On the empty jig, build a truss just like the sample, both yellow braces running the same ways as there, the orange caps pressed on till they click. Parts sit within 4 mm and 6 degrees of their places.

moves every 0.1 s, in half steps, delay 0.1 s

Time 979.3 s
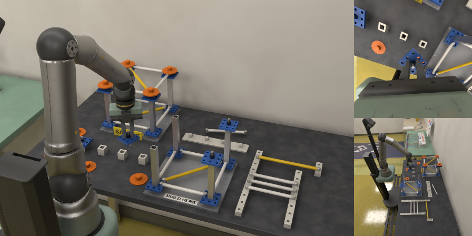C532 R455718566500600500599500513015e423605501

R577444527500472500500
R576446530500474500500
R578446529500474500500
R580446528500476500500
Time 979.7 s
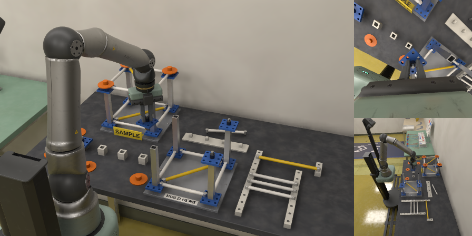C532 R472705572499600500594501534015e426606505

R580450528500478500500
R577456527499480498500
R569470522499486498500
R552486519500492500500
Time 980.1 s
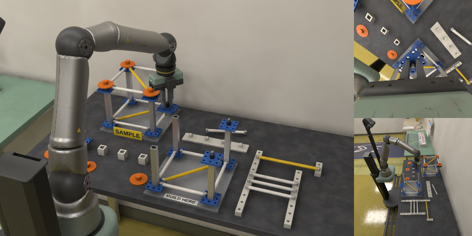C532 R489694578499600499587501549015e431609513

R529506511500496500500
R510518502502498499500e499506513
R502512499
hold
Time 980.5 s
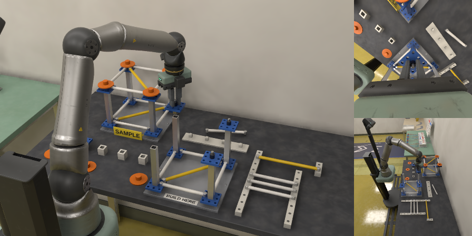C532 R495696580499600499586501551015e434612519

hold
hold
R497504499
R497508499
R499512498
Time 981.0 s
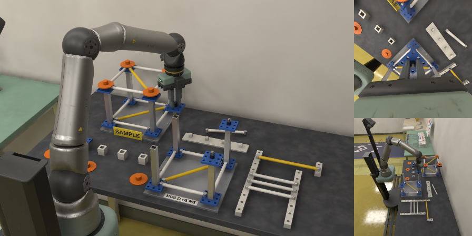C532 R495697580500600500586501551015e434612519

R500518500
R500522500
R500522500
R500522500
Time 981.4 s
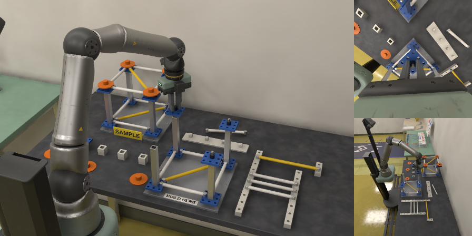C532 R495701580499600499586501551015e434612520

R500522500
R498516501
R500510500
hold
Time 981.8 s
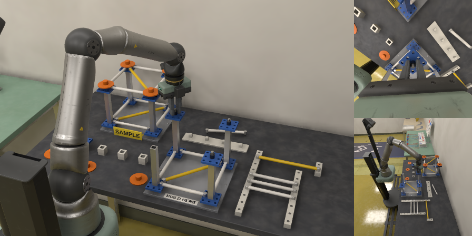C532 R495705580500600500586501551015e435613522

hold
hold
R500500500500498500516
hold
hold
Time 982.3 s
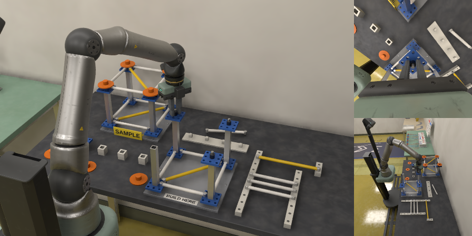C532 R495705580500600500586501552030e435613522

hold
hold
hold
R500488500
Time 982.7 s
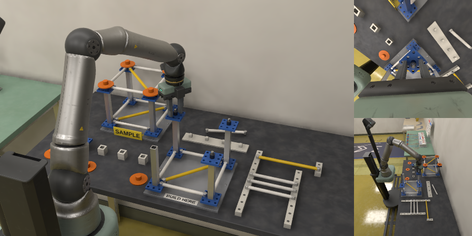C532 R495705580500600500585501552031e435613522

R498474501
R494462501
R484460503
R456476509500502500500
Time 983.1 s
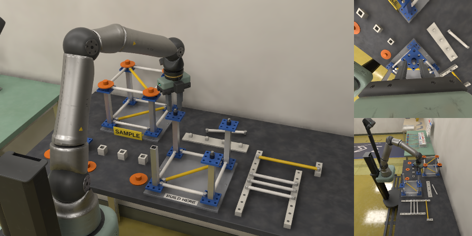C532 R494699580500600500586500552031e434612520

R425496513
R407510517500502500500
R401516517500504500500
R397522519500504500500
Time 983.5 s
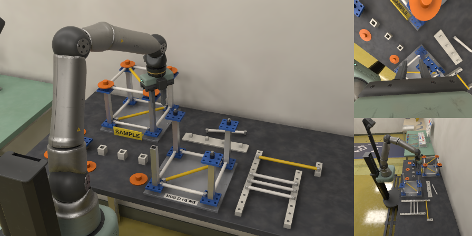C532 R477699583500600500586500550031e429609515

R397524519
R397526519500504500500
R397526519
R399526518500504500500
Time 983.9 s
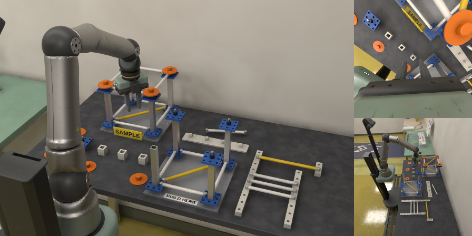C532 R454704588500600500588500548031e423608512

R398528516e469504509
R399530518501504502500e467506514
R399532518501504502500
R402536517500504500500
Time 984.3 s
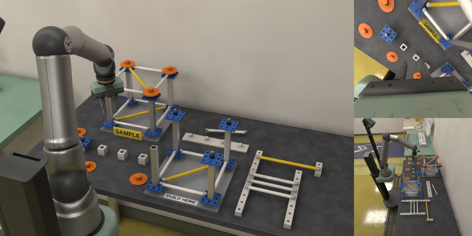C532 R431711592500600500589500545031e416608513

R402540517
R405546518500502500500
R413552516501504502500
R429560514
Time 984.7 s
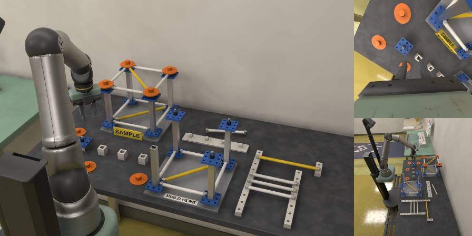C532 R409720595501600500590500543031e409611519

R449564509
R474552505
R494534501500500500500
R502516499
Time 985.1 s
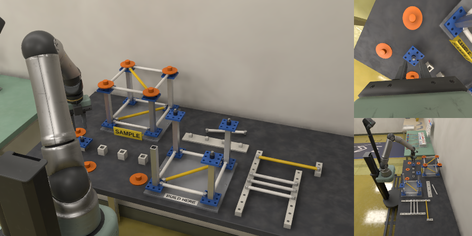C532 R400732597500600500591500542031e403616527

hold
hold
R501508497
R503518497
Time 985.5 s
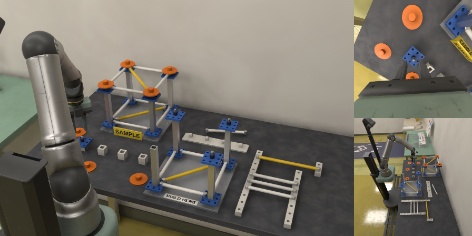C532 R401734597500600500591500542031e403617528

R503528497
R503534497
R504532498e491512515
R502528499e490512513
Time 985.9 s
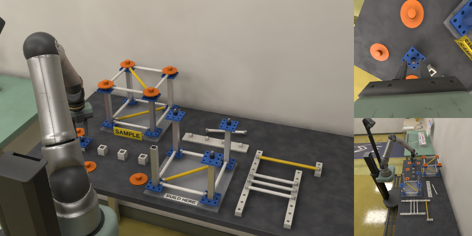C532 R401740596500600500591500542031e402619531

R500522500e496508511
R500516500e498506510
R500510500
hold
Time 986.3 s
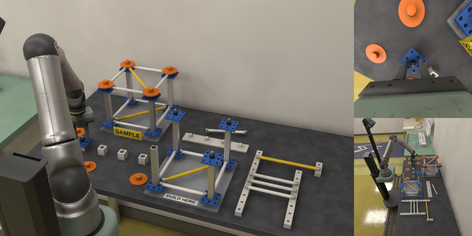C532 R401745596500600500591500542031e401621533

hold
R500500500501500502469
hold
hold
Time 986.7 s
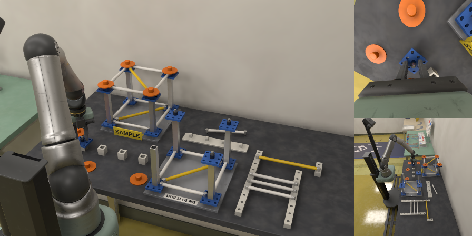C532 R401745596499600500591500542015e401621534

hold
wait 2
R500486500
R502470499
R505446498
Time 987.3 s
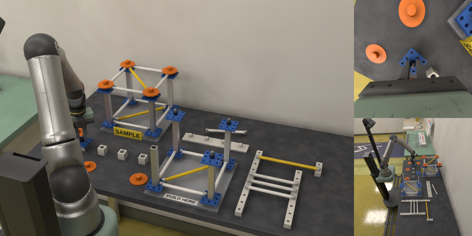C532 R401744596499600500591501542015e401621533

R511428491
R530420474
R551426458
R566436447
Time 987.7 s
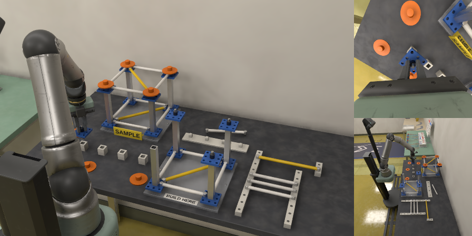C532 R404730593499600500591500542015e405614523

R572444440
R575448437
R577452438
R578456435
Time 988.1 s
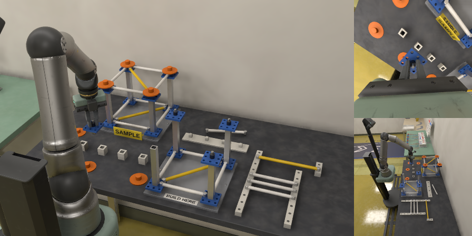C532 R420716580499600500591501542015e415606506

R578458435
R580460434
R580462434
R580464434
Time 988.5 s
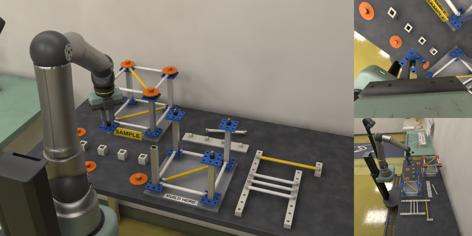C532 R438707566499600500591501542015e423603489

R582464433
R582464433e521504434
R581466431
R582468433
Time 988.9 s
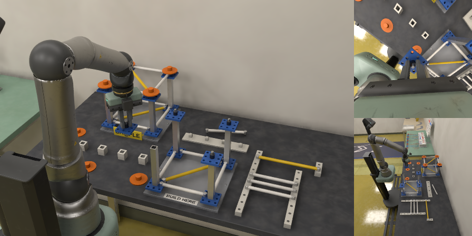C532 R456699551499600500591501542015e427603473

R580472434
R573482442
R559494455
R534508474
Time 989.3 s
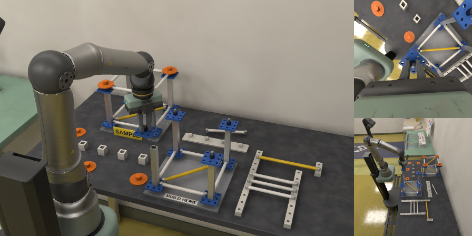C532 R473693536499600500591501542015e429604464

R513518490
R502514499
hold
hold
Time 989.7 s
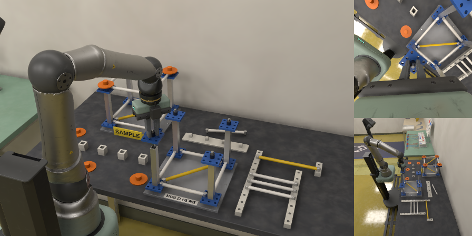C532 R477696533499600500591501542015e429604464

R500504500
R503508501
R503512501
R500518500
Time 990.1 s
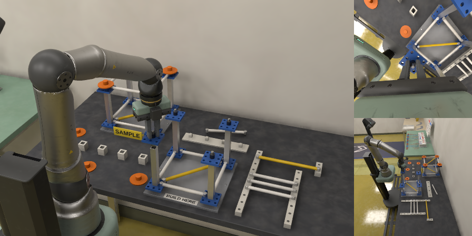C532 R478697533499600500591501542015e429604465

R500522500
R500522500
R500522500
R500522500
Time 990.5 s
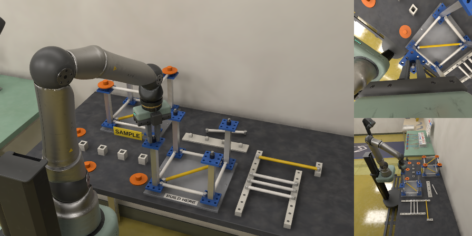C532 R478702533499600500591501542015e429603468

R500516500
R500510500
hold
hold
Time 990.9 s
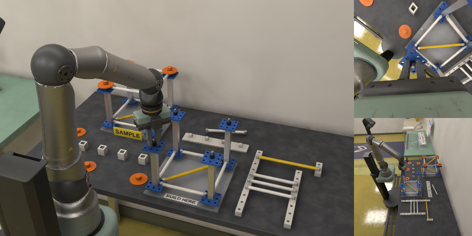C532 R478705533499600500591501542015e428603471

hold
R498500501500500500516
hold
R500500500
hold
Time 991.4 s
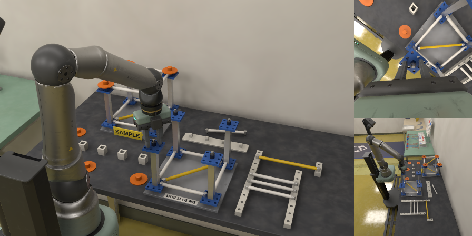C532 R477705533499600500591501542031e428603471

hold
hold
R500488500
R502474499
R506456499
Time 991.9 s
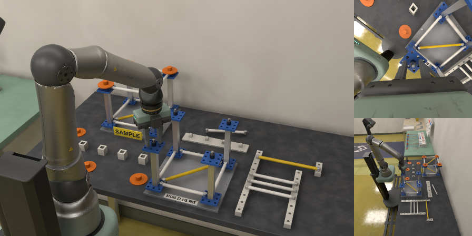C532 R478703533499600500591501542031e428603470

R515444500500496500493
R544454496500492500500
R573472492500488500500
R592492490500486500500
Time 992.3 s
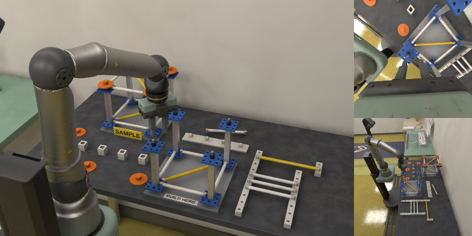C532 R485693532499600500589500546031e429604467

R600506489499484498500
R603514490499480498500
R603518492501478497500
R603522490501478497500
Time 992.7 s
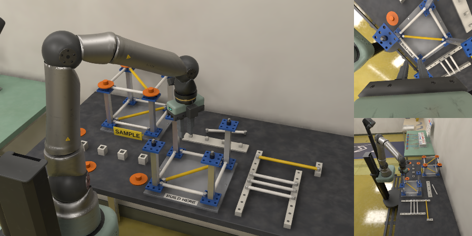C532 R507694530499600500581501558024e429603492

R604526487499476498500
R602530488500476500500e576544583
R600530489502476499500e582546562
R598532490502474499500
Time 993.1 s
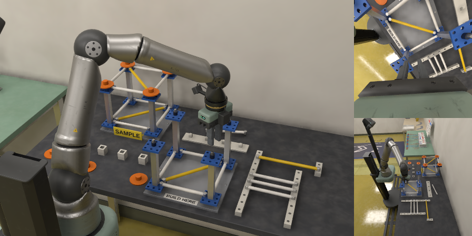C532 R529700527499600500570501572024e442612516

R596536490499474498500
R596540490499476498500
R594544491502478499500
R592550490502478499500e584560507
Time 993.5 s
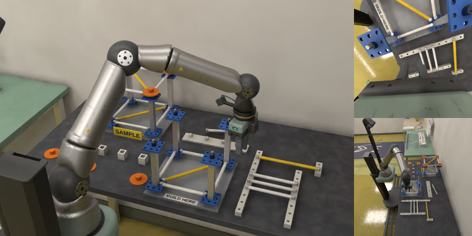C532 R551708525499600499554501584024e462623523

R586556493501480497500e580564504
R578566494501482497500e574564498
R567574493502484499500e567564494
R547578497502486499500
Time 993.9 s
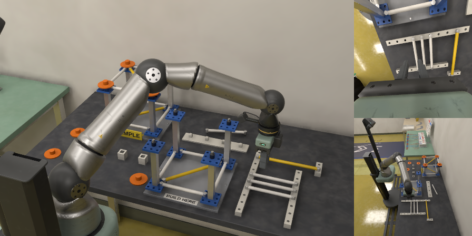C532 R569722523499600500541501591024e480638524

R529576501501490497500
R511556500
R503534501500498500500
R499516503
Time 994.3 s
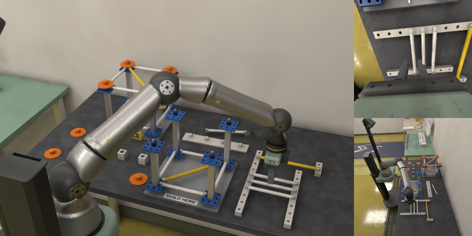C532 R575736523500600500535500594024e489647523

hold
hold
hold
R500510500
R500524500
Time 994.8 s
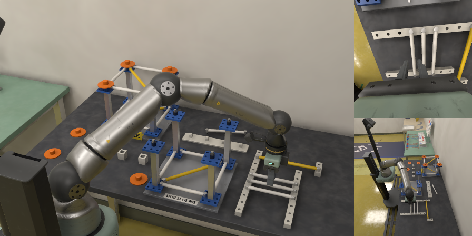C532 R575737523500600500535500594024e490648524

R503536501499500498500
R501542502
R501540502e508520509
R500536500e508518508
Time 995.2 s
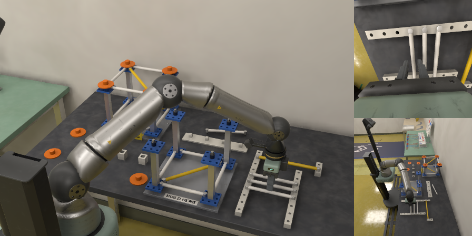C532 R575744523500600500535500594024e491651524

R500528500e506514504
R500520500e503510503
R500512500
R500506500
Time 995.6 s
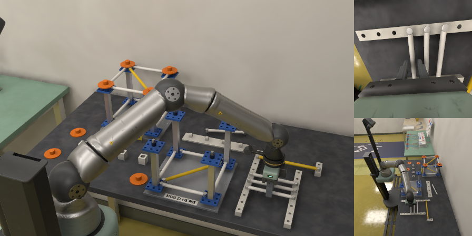C532 R575751523500600500535500594024e493654526

hold
R500500500500500500476
hold
hold
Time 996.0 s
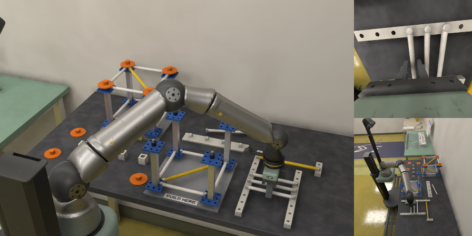C532 R575752523500600500535500594012e493655526

hold
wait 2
R500488500
R500472500
R498448501
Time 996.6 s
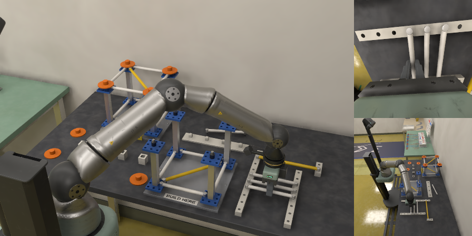C532 R575750523500600500535500594011e492654525

R493426505
R485412511
R478406519e462454504
R468408527e454454509
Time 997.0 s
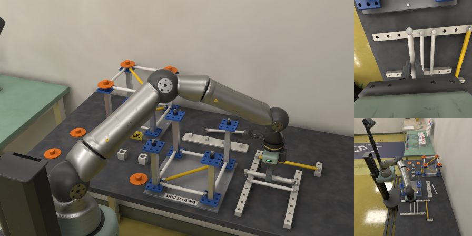C532 R573733525501600500535500594011e488646524

R459414536e449452509
R450422541e445454509
R444428546e440456509
R438436553e439458510
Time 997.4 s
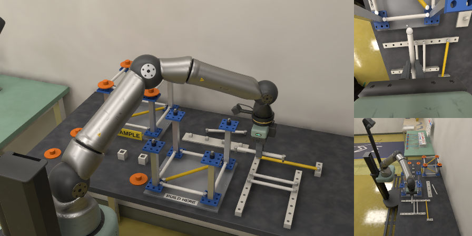C532 R563714533501600500535500594011e476635526

R435442555e438460508
R432450558e437464506
R431454561e439468505
R429458562e440472502
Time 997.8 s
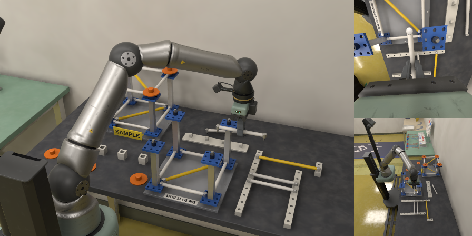C532 R548702546501600500535500594011e462626528

R426462561e443474499
R425466563e445478498
R427470563e448482501
R429482562
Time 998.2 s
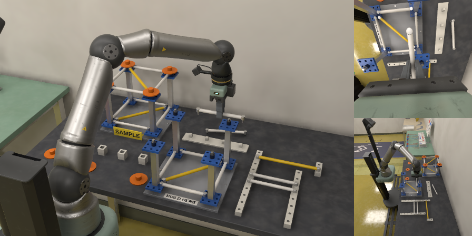C532 R532693560501600500535500594011e449620528

R434498558
R452526541
R473546523
R491544510
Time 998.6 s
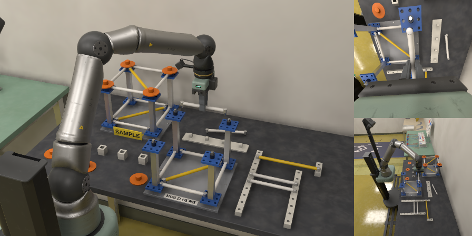C532 R519696570501600499535500594011e441618529

R497532503
R499516498
hold
R502500499
